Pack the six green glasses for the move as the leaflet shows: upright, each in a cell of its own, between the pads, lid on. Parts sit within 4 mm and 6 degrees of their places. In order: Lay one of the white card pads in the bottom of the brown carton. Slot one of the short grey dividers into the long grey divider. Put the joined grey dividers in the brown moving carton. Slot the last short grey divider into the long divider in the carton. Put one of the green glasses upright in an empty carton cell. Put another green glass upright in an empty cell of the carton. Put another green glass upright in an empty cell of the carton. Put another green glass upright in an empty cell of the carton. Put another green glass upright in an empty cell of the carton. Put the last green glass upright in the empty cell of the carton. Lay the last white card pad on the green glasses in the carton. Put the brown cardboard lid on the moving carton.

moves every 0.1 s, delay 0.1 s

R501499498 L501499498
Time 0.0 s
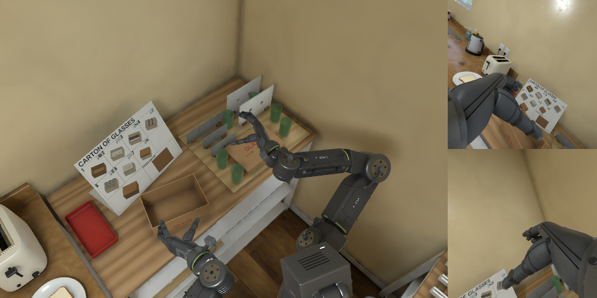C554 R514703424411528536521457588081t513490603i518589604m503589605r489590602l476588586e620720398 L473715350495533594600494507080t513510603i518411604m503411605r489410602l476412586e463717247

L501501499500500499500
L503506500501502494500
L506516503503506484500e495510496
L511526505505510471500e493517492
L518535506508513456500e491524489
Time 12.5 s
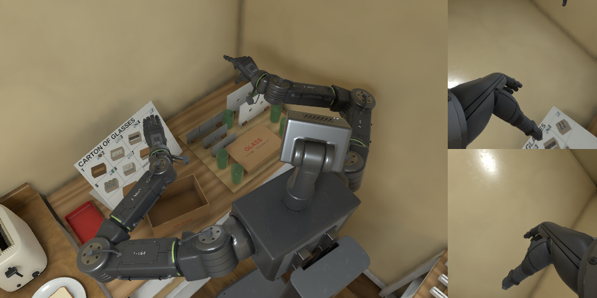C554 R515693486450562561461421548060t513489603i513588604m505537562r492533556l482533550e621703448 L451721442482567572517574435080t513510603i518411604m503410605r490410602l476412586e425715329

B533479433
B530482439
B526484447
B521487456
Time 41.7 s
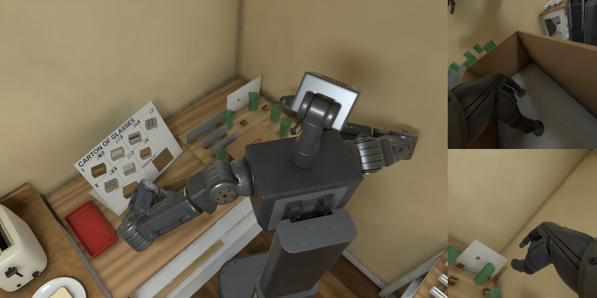C554 R567751496468570563468429563015t513520604i513559605m505536562r492534556l482533550e660732429 L454821412508599485409501459044t513500605i513422605m505464562r492466556l482467550e439736352

L500474499
L500468499
L500462500
L501459500
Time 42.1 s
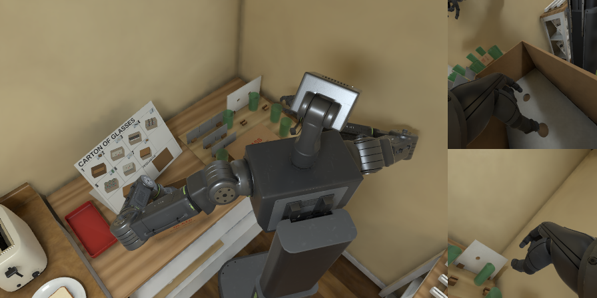C554 R567751496468570563468429563015t513520604i513559605m505536562r492534556l482533550e660732429 L454815412507599485409501459044t513500605i513422605m505464562r492466556l482467550e436729351

L501456500500499499500
L501455501500498499500
L503458507499496499500
L505464513499493499500e490466509
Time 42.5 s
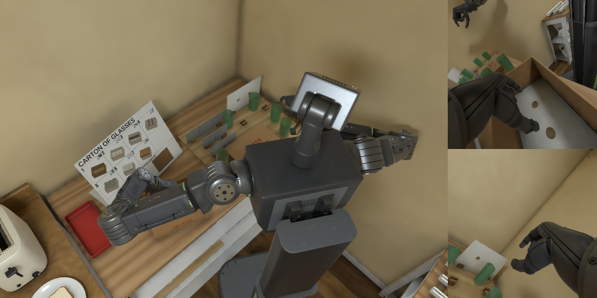C554 R567751496468570563468429563015t513520604i513559605m505536562r492534556l482533550e660732429 L454799412508599486409501458044t513500605i513422605m505464562r492466556l482467550e430715350

L506474522499488498500e493479512
L507483528499484497500
L508492535500480496500
L508498539500478496500
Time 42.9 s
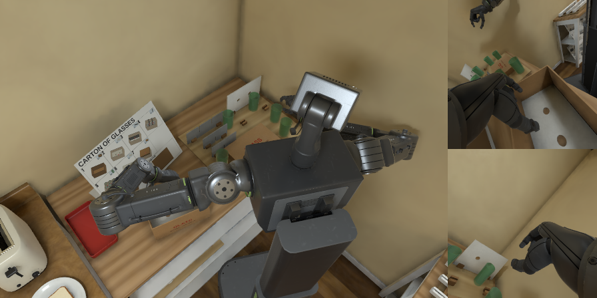C554 R567751496468570563468429563015t513520604i513559605m505536562r492534556l482533550e660732429 L456789418511598485415501448044t513500605i513422605m505464562r492466556l482467550e427707353

L509502542500477496500
L510503544500476496500
L511503544500476497500
L511503544500476497500
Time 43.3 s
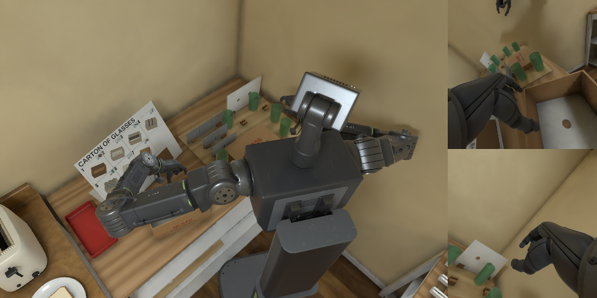C554 R567751496468570563468429563015t513520604i513559605m505536562r492534556l482533550e660732429 L459789432519597488431504427044t513500605i513422605m505464562r492466556l482467550e430717355

L511503544500476497500
L510503543500476497500
L510503543500476497500
L510503543500476497500
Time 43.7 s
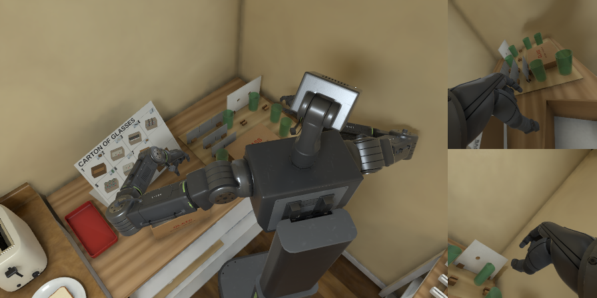C554 R567751496468570563468429563015t513520604i513559605m505536562r492534556l482533550e660732429 L463791447525597493454505411044t513500605i513422605m505464562r492466556l482467550e433727361

L510504543500476497500
L510503543500475497500
L510503543500475497500
L510503542500475497500
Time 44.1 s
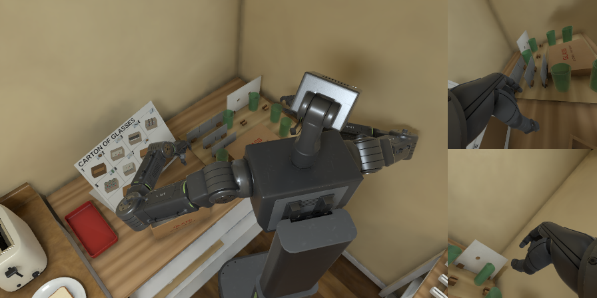C554 R567751496468570563468429563015t513520604i513559605m505536562r492534556l482533550e660732429 L466792462530595499480506402044t513500605i513422605m505464562r492466556l482467550e437736368

L510504542500476497500
L510503543500476497500
L510504543499476497500
L510503543499475497500
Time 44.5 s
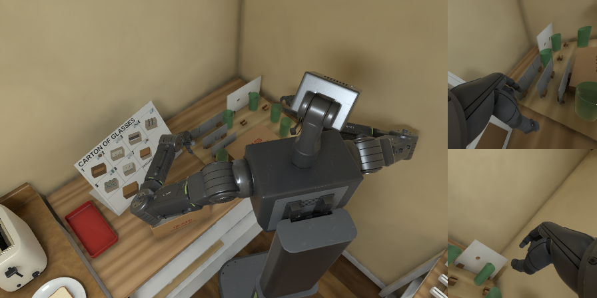C554 R567751496468570563468429563015t513520604i513559605m505536562r492534556l482533550e660732429 L469793475533594506505505400044t513500605i513422605m505464562r492466556l482467550e445745377

L510504542499475498500
L510504542500475498500
L510504542500476498500
L511503542499476497500
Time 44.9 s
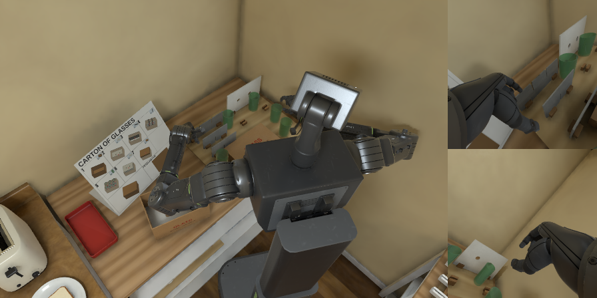C554 R567751496468570563468429563015t513520604i513559605m505536562r492534556l482533550e660732429 L473794492534593515536502407044t513500605i513422605m505464562r492466556l482467550e456753388

L510503541499476497500
L510504540499476498500
L509504536499478498500
L509503530500481499500
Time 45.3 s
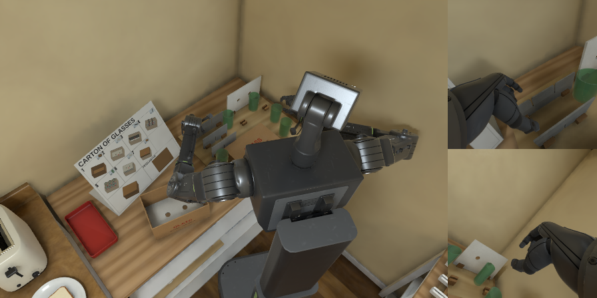C554 R567751496468570563468429563015t513520604i513559605m505536562r492534556l482533550e660732429 L476795507532592523560499420044t513500605i513422605m505464562r492466556l482467550e469756402

L507502522500486499500
L505501514500490499500
L502501507
hold
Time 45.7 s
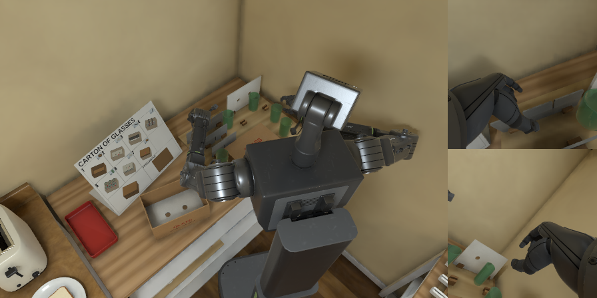C554 R567751496468570563468429563015t513520604i513559605m505536562r492534556l482533550e660732429 L479796516530591528573498432044t513500605i513422605m505464562r492466556l482467550e479755411

hold
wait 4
L499500499
hold
hold
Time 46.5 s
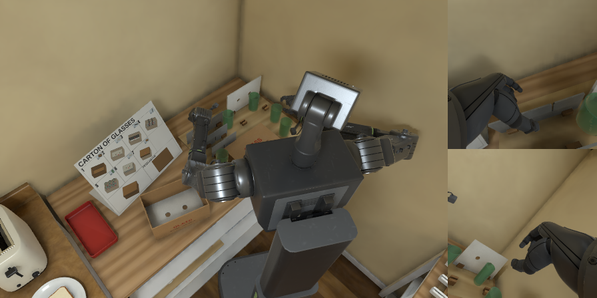C554 R567751496468570563468429563015t513520604i513559605m505536562r492534556l482533550e660732429 L479796517529591529574497433044t513500605i513422605m505464562r492466556l482467550e480754412

hold
Lt500498500i500503500
Lt500492500i500509500
Lt500489500i500512500
Lt500489500i500512500
Lt500490500i500512500
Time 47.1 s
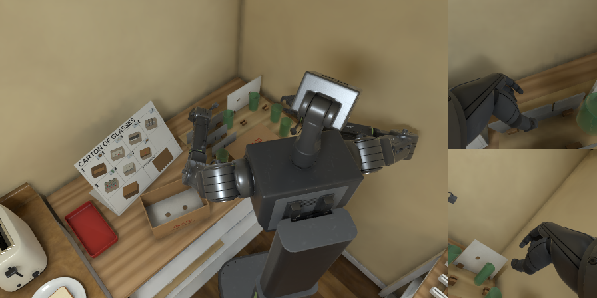C554 R567751496468570563468429563015t513520604i513559605m505536562r492534556l482533550e660732429 L479796517529591529574497433034t513494605i513430605m505464562r492466556l482467550e480754412

Lt500492500i500510500
Lt500491500i500505500
Lt500501500i500502500
Lt501495499i501509498m500500499r500500499l501500499
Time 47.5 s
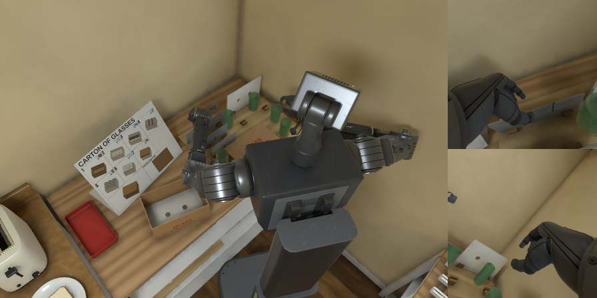C554 R567751496468570563468429563015t513520604i513559605m505536562r492534556l482533550e660732429 L479796517529591529574497433018t513483605i513442605m505464562r492466556l482467550e480754412

Lt500497500i500502500m500500501r500500499l501500500
Lt500494499i500504499m500499500
Lt501489498i501508498m500500498r500500498l500500499
Lt500499500i500499500m500499500r500500501l500500501
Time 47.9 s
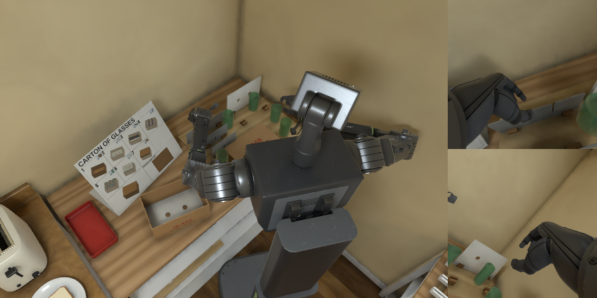C554 R567751496468570563468429563015t513520604i513559605m505536562r492534556l482533550e660732429 L479796517529591529574497433012t513479604i513446605m505464562r492466555l482467550e480754412

Li499496501m500500501r500500501
L499500498l500500501
L499503498
L500507498500500501500
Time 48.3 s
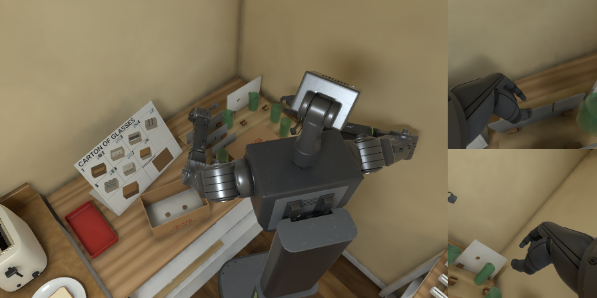C554 R567751496468570563468429563015t513520604i513559605m505536562r492534556l482533550e660732429 L479796517529591529574497433010t513477604i513445605m505463563r492466556l482467550e480754412

L500514499
L500520499
L500523499
L500522498
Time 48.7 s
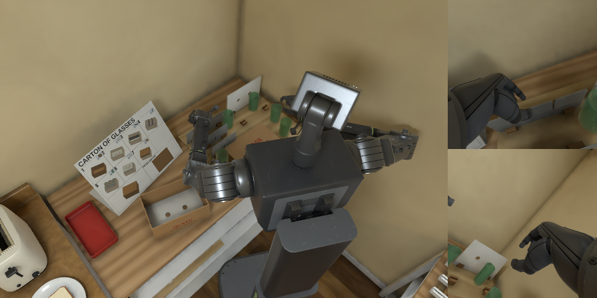C554 R567751496468570563468429563015t513520604i513559605m505536562r492534556l482533550e660732429 L479801517528592529574498433012t513478604i513444605m505463563r492466556l482467550e481754412

L500516498
L499510498
L499505499
hold
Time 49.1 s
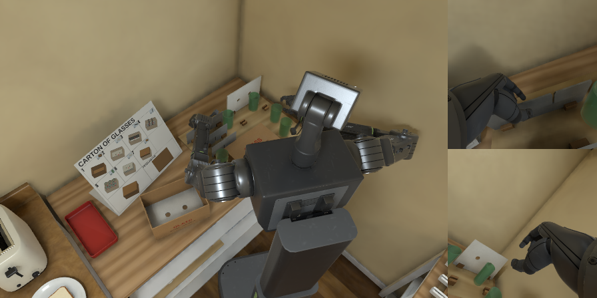C554 R567751496468570563468429563015t513520604i513559605m505536562r492534556l482533550e660732429 L479807517528591529574498433012t513478604i513444605m505463563r492466556l482467550e482755413

hold
L500499499
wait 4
L500498498
hold
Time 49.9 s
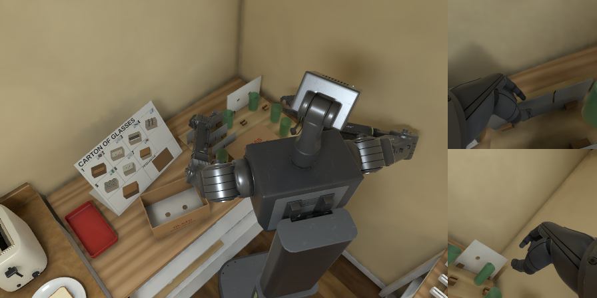C554 R567751496468570563468429563015t513520604i513559605m505536562r492534556l482533550e660732429 L479808517528592529574498433012t513478604i513444605m505463563r492466556l482467550e483754413

hold
L500499499
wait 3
Lt500495500i500504500
hold
Li501505500
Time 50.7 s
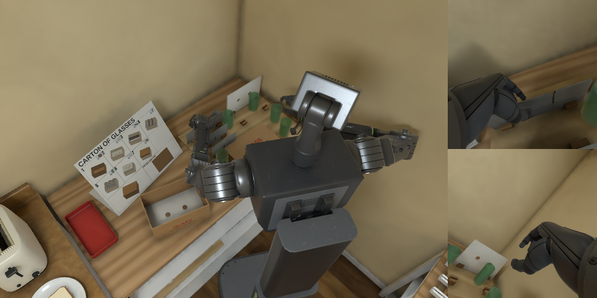C554 R567751496468570563468429563015t513520604i513559605m505536562r492534556l482533550e660732429 L479807517528592529574498433011t513477604i513445605m505463563r492466556l482467550e483754413

Lt500496500i501505500
Lt500496500i501505500
Lt500496500i500505500
Lt500496500i500505500
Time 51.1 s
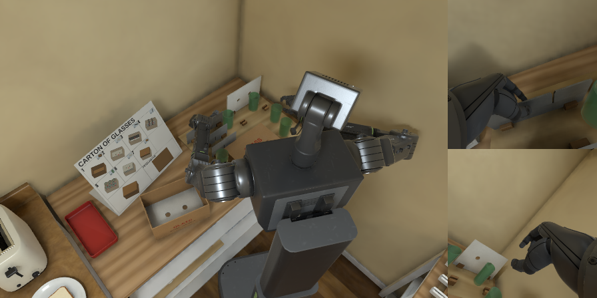C554 R567751496468570563468429563015t513520604i513559605m505536562r492534556l482533550e660732429 L479807517528592529574498433002t513472604i514451605m505463563r492466556l482467550e483754413

Lt499496500i500505500
Lt500496500i501505500
Lt500498500i501503500
Lt501493497i501508497m500500499r500500499l500500499
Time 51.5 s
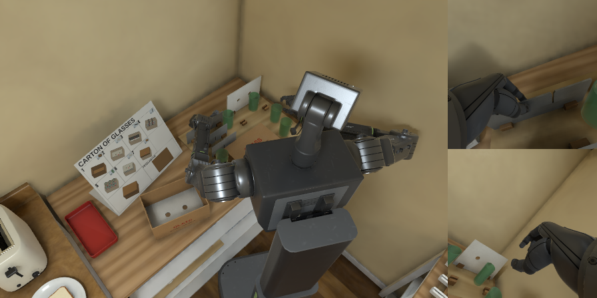C554 R567751496468570563468429563015t513520604i513559605m505536562r492534556l482533550e660732429 L479807517528591529574498433000t513468605i514455606m505463563r492466556l482467550e483754413

Lt501487495i502514494m500500497r500500497l500500498
Lt502482492i503517492l501500498
Lt503480492i503514493m500500497l501500498
Lm500500497r500500498l501499498
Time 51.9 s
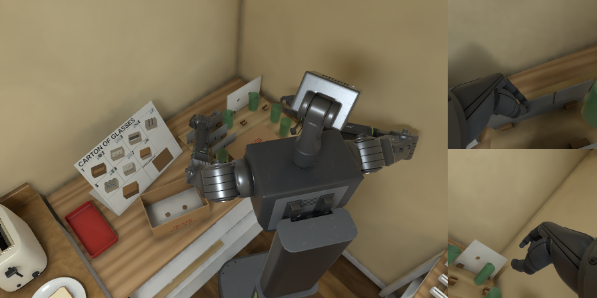C554 R567751496468570563468429563015t513520604i513559605m505536562r492534556l482533550e660732429 L479807517528592529574498433000t513469605i514459605m505463560r492466553l482467548e483754413

Lr500500498
Lt502483493m500500497r500500498l500500498
hold
Li503516492m500500497r500500498l500500498
hold
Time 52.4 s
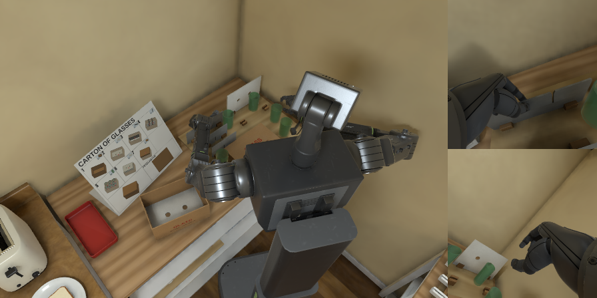C554 R567751496468570563468429563015t513520604i513559605m505536562r492534556l482533550e660732429 L479807517528592529574498433000t512467604i514457605m505463556r492466550l482467545e483754413

R499500499t500502500i500498500
R495502498499500499500t500503500i500496499 L500497499t503484493m500500498r500499498l500499498
R489506498497500498500t500509498i501490497m500500498r500500498l501500498 L500495499
R479512497494499496500t499500500i500499500m500501500r500501500l501500500 L499491499
R470518497492499495500t500506499i501494499m500500499r500500499l501500499e474512519 L499487498
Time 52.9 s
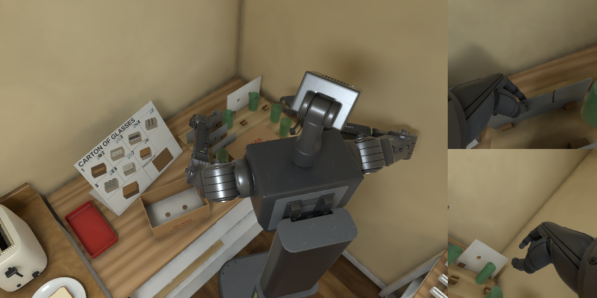C554 R567752496468571563468429563012t513522604i513557605m505536562r492534556l482533550e659733430 L479807517528592529574498433000t513466604i515457605m505463554r492466549l482466544e482754413

R459525496489498493500t500497501i499504501m500500502r500500501l500500501 L499482498m500499499r500499499l500499500
R451531495486498492500t500504499i500496499m500500501r500499500 L499479498
R445534494484497491500t500496501i499504501r500500501 L499478499
R443536494484497490500t500497501 L500479499
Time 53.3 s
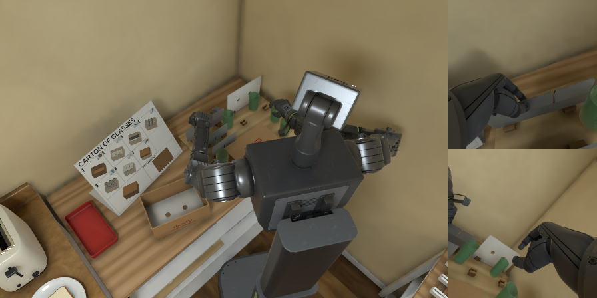C554 R554760496473580553463440571008t513525604i513554604m505536562r492534555l482533550e649738437 L479802517528592529575498433000t513466604i515457605m505462552r492465547l482465543e481754412

R443536494484497490500e440512525 L500483499e494498502
R443537494483497490500 L500487499
R443536495483497490500 L500492499
R443536495483497490500
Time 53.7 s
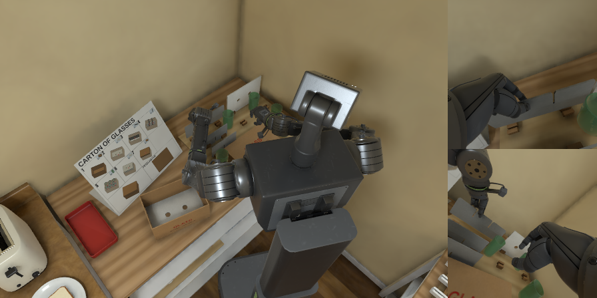C554 R535774494481591536455459579012t513522604i513556605m505536562r492534556l482533550e629743445 L479796517528592529575498433000t513466604i515457605m505462552r492465547l482465543e480754412

R443536495484497490500
R445536494484498491500
R451532495486498492500e437495503
R459527495488499493500
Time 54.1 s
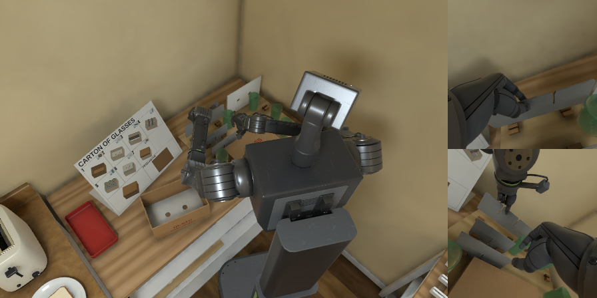C554 R516787492491598516448481584012t513522605i513556605m505537562r492534556l482533550e607745449 L479795517528591529574498433000t513466604i515457605m505462552r492465547l482465543e479754412

R470519497492499495500
R479513498494499497500
R489507499 Lt504484493i502516493r499499500
hold
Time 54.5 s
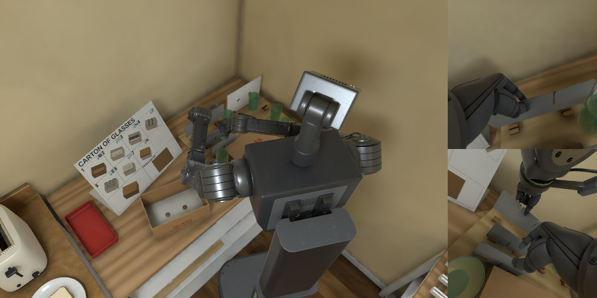C554 R504795491498600504446495584012t513522605i513556605m505537562r492534556l482533550e591743449 L479795517528591529574498433000t513466604i515457605m505462552r492465547l482465543e479754412

hold
hold
hold
hold
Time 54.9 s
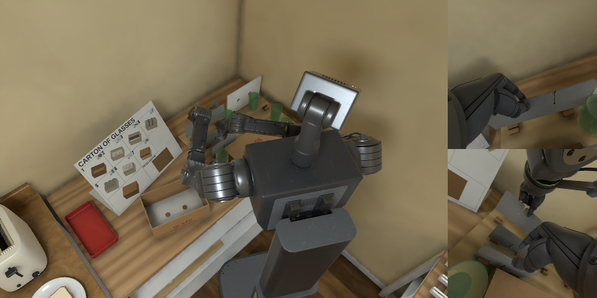C554 R503796491498600503446496584012t513522605i513556605m505537562r492534556l482533550e589743448 L479795517528591529574498433000t514466604i515456606m505462552r491464547l482465543e479754412

hold
R502499499 L502498499
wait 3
R500502499
R500507499
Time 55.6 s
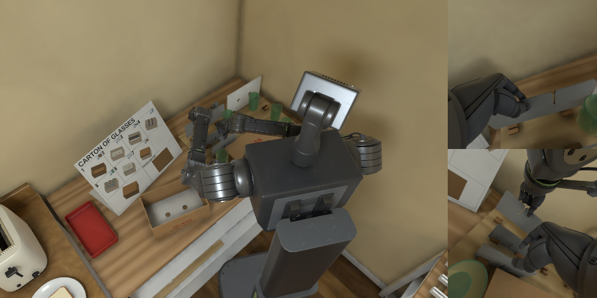C554 R503796491498600503446496584012t513522605i513556605m505537562r492534556l482533550e589743448 L479795517528591529574498433000t514466604i515456606m505462552r491464547l482465543e479754412

R499514498
R499520498
R499522498
R500522498500500500500
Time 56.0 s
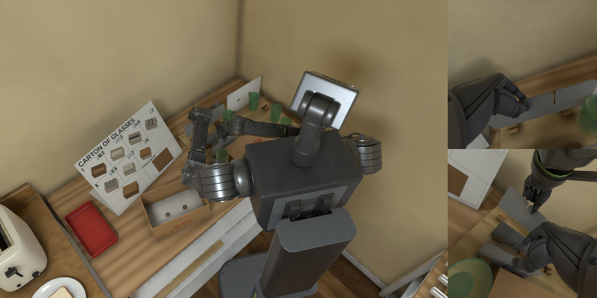C554 R502801491498600503446496584012t513522605i513556605m505537562r492534556l482533550e588744447 L479795517528591529574498433000t514466604i515456606m505462552r491464547l482465543e479754412

R501517498
R501511499
R501505499
hold
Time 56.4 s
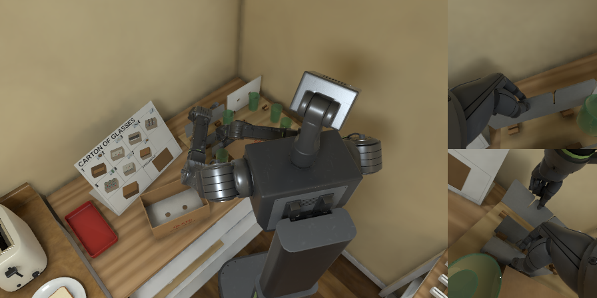C554 R502807491498600503446497584012t513522605i513556605m505537562r492534556l482533550e586745445 L479795517528591529574498433000t514466604i515456606m505462552r491464547l482465543e479754412

Lt504485494i502517492
hold
hold
Rt500506500i500496500
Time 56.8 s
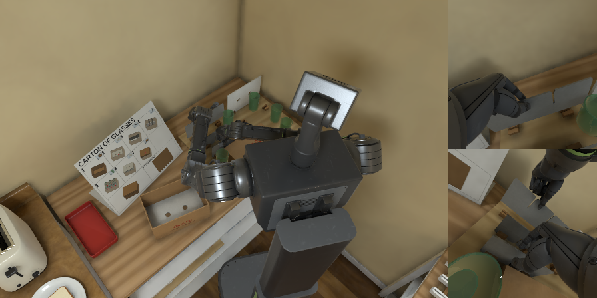C554 R502807491498600503446497584012t513522605i513556605m505537562r492534556l482533550e585746445 L479795517528591529574498433000t514466604i514456605m505462552r491464547l482465543e479754412

hold
Rt500506500i500496500
Rt500505500i501495500
Rt500505500
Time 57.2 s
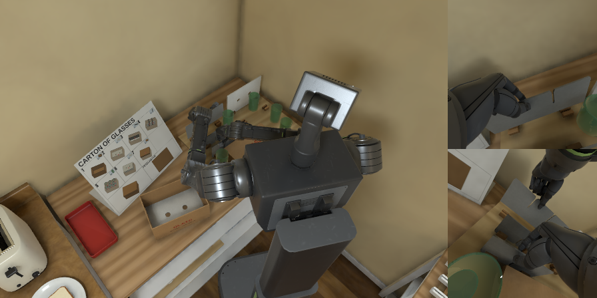C554 R502807491498600503446497584004t513528605i513552605m505536562r492534556l482533550e585746445 L479795517528591529574498433000t514466604i514456605m505462552r491464547l482465543e479754412

Rt500505500i501495500
Rt500505500i500495500
Rt500505500i500495500
Rt500500499i500495500
